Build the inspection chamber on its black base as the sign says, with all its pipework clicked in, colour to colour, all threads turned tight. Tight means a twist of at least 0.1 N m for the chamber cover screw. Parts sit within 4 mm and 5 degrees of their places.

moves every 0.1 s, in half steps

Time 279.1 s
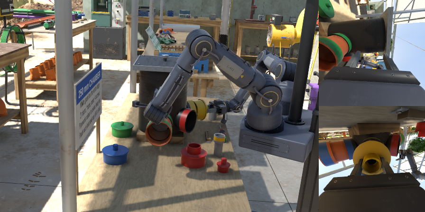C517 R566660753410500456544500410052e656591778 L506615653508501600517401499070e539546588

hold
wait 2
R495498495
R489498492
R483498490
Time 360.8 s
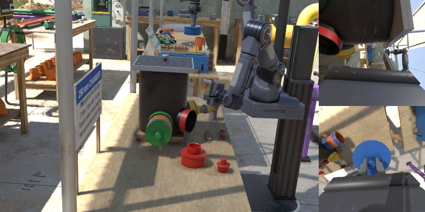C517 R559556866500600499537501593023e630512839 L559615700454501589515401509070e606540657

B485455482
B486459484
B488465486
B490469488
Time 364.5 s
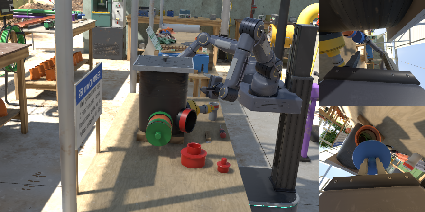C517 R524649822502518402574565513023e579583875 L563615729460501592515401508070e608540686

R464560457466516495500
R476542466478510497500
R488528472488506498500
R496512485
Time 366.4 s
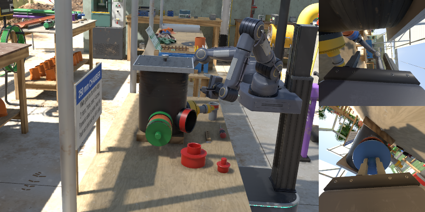C517 R518659813494500400577564495023e578605871 L563615729460501592515401508070e608540686

R495500479
R497498481
R501498482
R502498484
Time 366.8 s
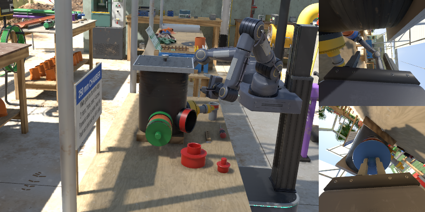C517 R517660809494500400577564495023e577605868 L563615729460501592515401508070e608540686

R501498490
Re497498490
hold
hold
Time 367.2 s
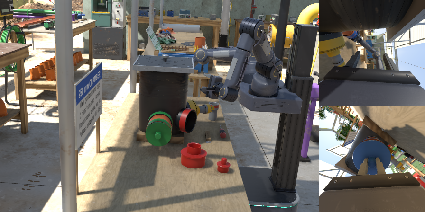C517 R517660808494500400576564495023e576605867 L563615729460501592515401508070e608540686

R500498488
R500498472
R500498460
R498496455
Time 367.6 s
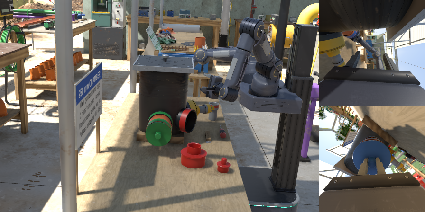C517 R516660803494500400576564495023e576604865 L563615729460501592515401508070e608540686

R500496458
R501496462
R503496462498498500500
R502496456
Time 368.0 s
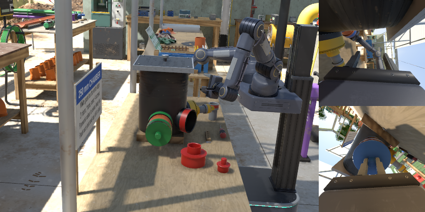C517 R516659799493500400577564495023e575604863 L563615730460501592515402508070e607540687

R502496454
hold
hold
R502496470
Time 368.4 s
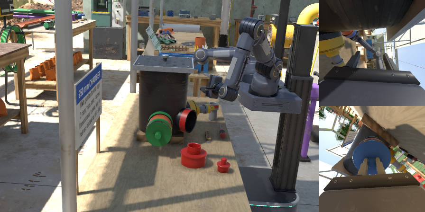C517 R516659799493500400577564495023e575604863 L563614730460501592515402508070e607540687

R502498484
R501498496500500500500
R501498504
R499498504
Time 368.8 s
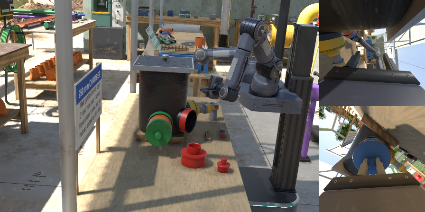C517 R516659799494500400577564495023e575604863 L563615728460501592515401508070e608540686

R499498504
hold
hold
R499498504500500500520
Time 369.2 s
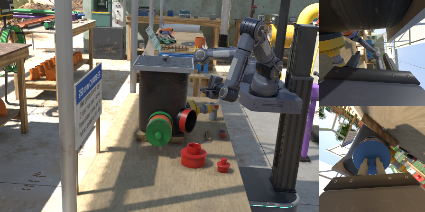C517 R516659799494500400577564495023e575604863 L563615729460501592515401508070e608540686

hold
hold
hold
hold
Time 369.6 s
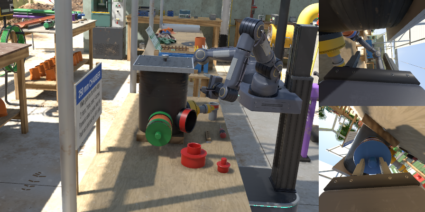C517 R516659800493500400577564495043e575604864 L563615729460501592515401508070e608540686

hold
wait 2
R504498517 L498506486492500497519
R505498533 L495516467483498492500
R506496545 L489526446474496484500
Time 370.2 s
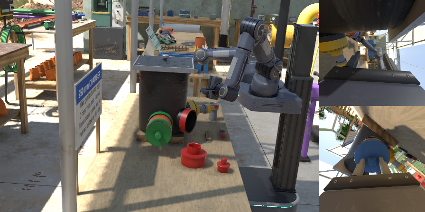C517 R516660803493500400577564495043e576604865 L562616725460507591513402513070e608539687

R510494544 L484534429465496479500
R520484531 L479544406455494476500
R533472513 L479550392449494473500
R545458498 L478554382446494470500
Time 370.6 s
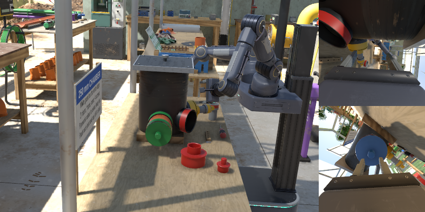C517 R519658809493500400577564495043e577599871 L558624710460535585498407537089e609536689

R554450491 L478554382444494468500
R562444488e511412520 L478554380444492468500
R566440487e516412518 L479552376444492468500
R564440487 L479552372444492468500
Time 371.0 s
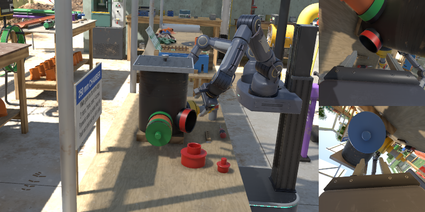C517 R532646807493500400577564494043e580582876 L553636682470576558475435571089e604537692

R556448490 L481550376444494470500e442534522
R544460492 L481548378444494470500
R531472496 L480544382446494470500
R516484498 L484538395453494473500
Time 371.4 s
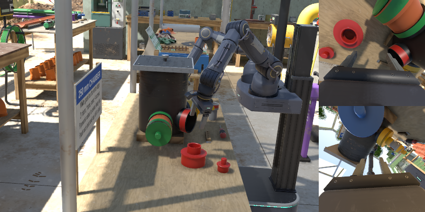C517 R541637805493500400577564495043e583571879 L549646656487596524461473588089e592545696

L490532414461494478500
L493522436470496484500
L496516457479498489500
L499508480489500494500
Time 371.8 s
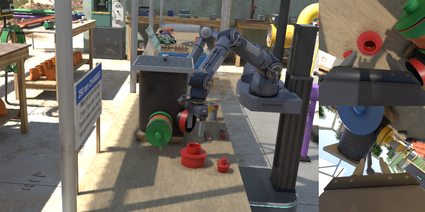C517 R541637805493500400577564495043e584570879 L546651642499600502457498590089e585554698

L503502494
hold
hold
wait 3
L502496502
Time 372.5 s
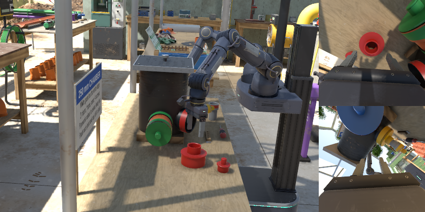C517 R541637805494500400577564495043e584570879 L547651641500600500457500590089e585555698

hold
L502498502
hold
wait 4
L502516500500498500500
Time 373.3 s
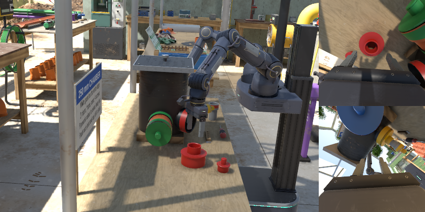C517 R541637805494500400577564495043e584570879 L547651641500600500457500590089e585555698

L504536501
L504558501
L504566501
L504570501
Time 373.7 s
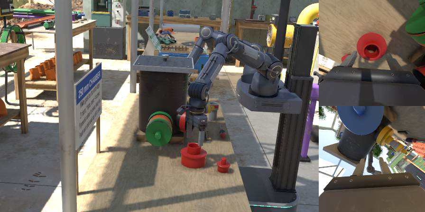C517 R541637805493500400577564495043e584570879 L547664641500600500456500590089e583561696

L502566500e485548494
L502552500
L502534502
L502516502
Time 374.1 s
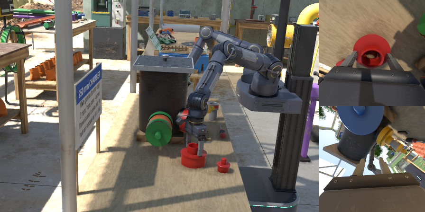C517 R541637805493500400577564495043e584570879 L547674641500600500456500590089e581568695

hold
L502498500
hold
L502498500500498500460
L502498502500498500460
L502498502500500500460
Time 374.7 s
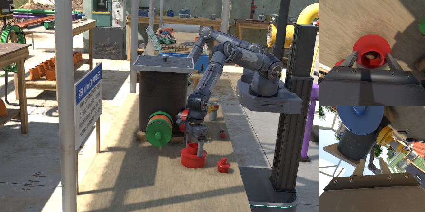C517 R541637805494500400577564495043e584570879 L547674641500600500455500589080e580569695

L502498502498500500460
L502496500498500500460
L502496500500500500490
L502498500500500500490
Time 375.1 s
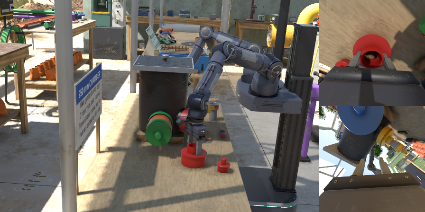C517 R541637805494500400577564495043e584570879 L547674641501600500455501589060e580569695

L500498500500500502490
hold
hold
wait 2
L502480502
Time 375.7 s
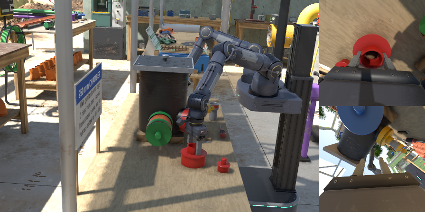C517 R541637805494500400577564495043e584570879 L547674641500600500455500589060e580569695

L502462502500500500500
L503450505502500500500
L505454507506498503500
L508464513513494506500
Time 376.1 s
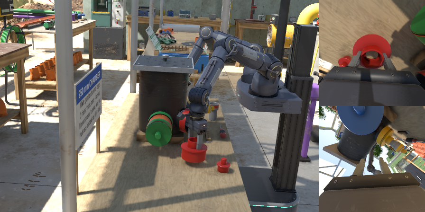C517 R541637805494500400577564495043e584570879 L547666641499600501455498589060e582563695

L511476522521490509500
L516480530531484512500
L521476537538480517500
L524470544546478520500
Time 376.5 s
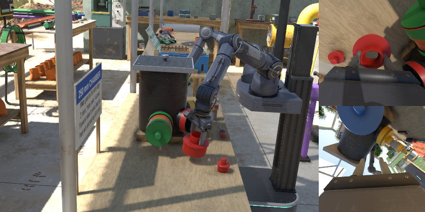C517 R541637805494500400577564495043e584570879 L549663646492598517448481583060e588559690

L524466548551476523500
L523464550553474524500
L525466550553474524500e544498462
L525470554553474524500
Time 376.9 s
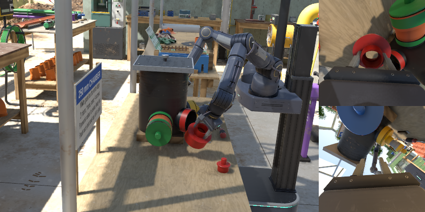C517 R541637805494500400577564495043e584570879 L555656657468581550441442556060e599556681

L521478555551474525500
L520486561551472525500
L519494565551472523500
L518504571551470523500
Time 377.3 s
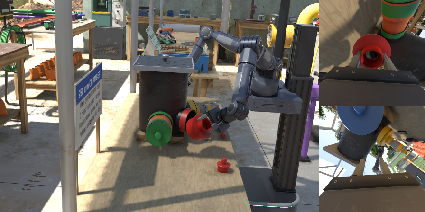C517 R541637805494500400577564495043e584570879 L558653669445552566446418520060e607559673

L516514573551470523500
L514518575549470523500
L513520568545472522500
L512518560540474520500
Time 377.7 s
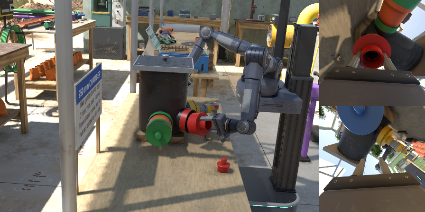C517 R541637805494500400577564495043e584570879 L561656683425518564460411479060e612570666

L511516548532478515500
L509510536521486511500
L505506523513492506500
L502502512508496503500
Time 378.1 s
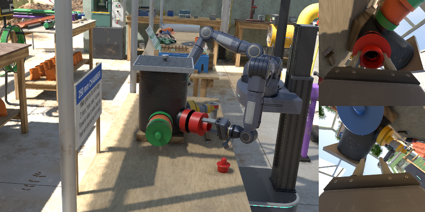C517 R541637805494500400577564495043e584570879 L562659691417502556471413460060e615580662

hold
hold
hold
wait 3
L495498507500500502500e489502505
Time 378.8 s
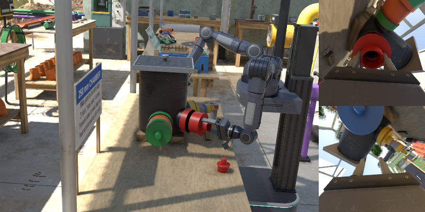C517 R541637805494500400577564495043e584570879 L562660691417501556472414458060e615581662

L488498512
L484498516
L484498514
L486498512
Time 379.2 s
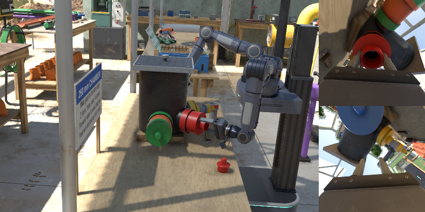C517 R541637805493500400577564495043e584570879 L560660693417500556472413458060e613582663

L488498511
L493496507
hold
hold
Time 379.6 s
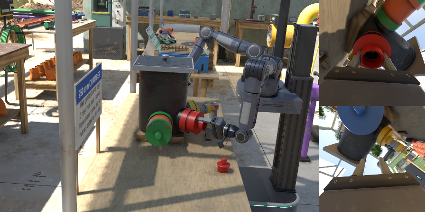C517 R541637805494500400577564495043e584570879 L557660695417500556472413458060e612582664

hold
L491498509
L477498517
L468498524
L466496526
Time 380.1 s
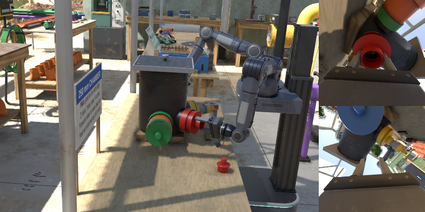C517 R541637805493500400577564495043e584570879 L553660698417500556472413459060e610582665

L468496526
L470494524502502502500
L472494524
L466492530
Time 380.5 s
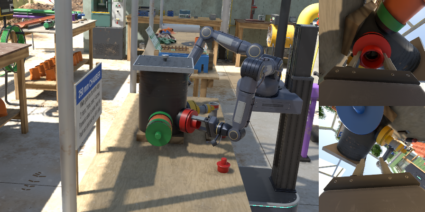C517 R542637804494500400577564495043e583570879 L550660700417500556472413459060e608582666

L466492530
L499498504500500500500 B500500500
L500498502
hold
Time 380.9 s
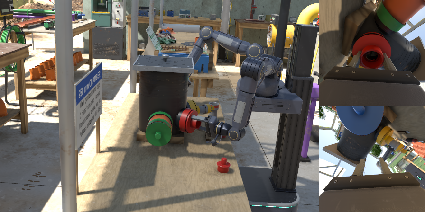C517 R541637805494500400577564495043e584571879 L550660700417500556472413459060e608582665

hold
hold
hold
L502498502
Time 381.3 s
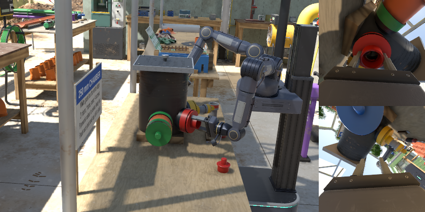C517 R541637804494500400577564495043e583570879 L550660700417500556472413459060e608582665

hold
L504498501
L508498499504500499500
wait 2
L508500497504500499522
hold
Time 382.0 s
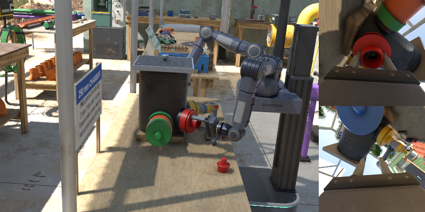C517 R541637804494500400577564495043e584570879 L550660700417500556472413459060e608582665

hold
hold
L506498499
hold
hold
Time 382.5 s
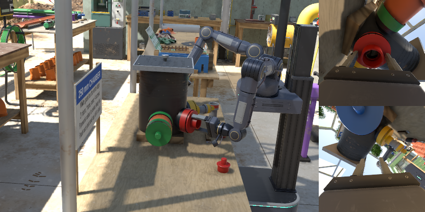C517 R541637804494500400577564495043e583570878 L551660699417500556472414458082e609582665

hold
L518498490500500500506
L533498480
L549498470500502500500
L551496471
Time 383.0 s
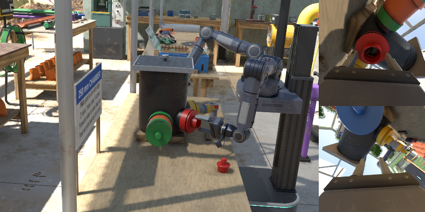C517 R541637804494500400577564495043e584570878 L556660696417500556472414458082e612582664

L542490486494506499500
L527484508490512501500
L513472538484520500500
L504462559476528501500
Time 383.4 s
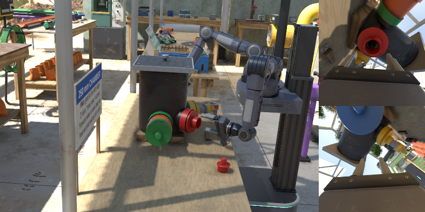C517 R541637804494500400577564495043e583570879 L563657696422504562468412466088e613577664

L498448585468538500500
L499442597462544499500
L500436603460548498500
L501436605458550498500
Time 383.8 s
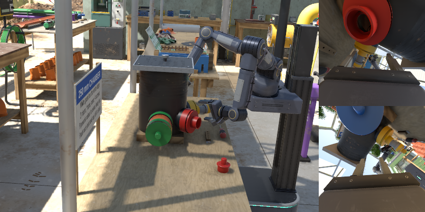C517 R541637804494500400577564495043e583570878 L562646715443523579462407499088e607555675

L504438604458550500500e489386593
L506442604456552500500
L510454600457550502500
L514462599457550504500
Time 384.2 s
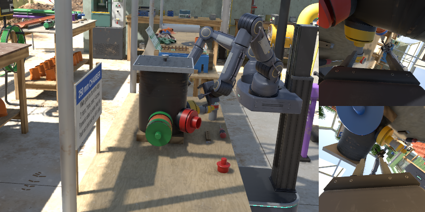C517 R541637804494500400577564495043e583570878 L563635736472548583469413540088e607534694

L521472594457550506500
L524482588457550506500
L530492589456550510500
L535502586460548513500
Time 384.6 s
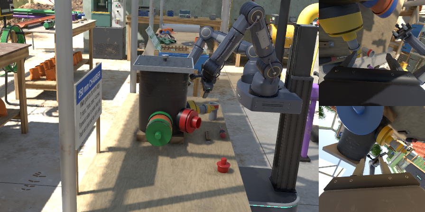C517 R541637804494500400577564495043e584570879 L567631754497572570494430571088e611523708

L539512582460550513500
L542520578460550515500
L544530577461548517500
L547534571463546519500
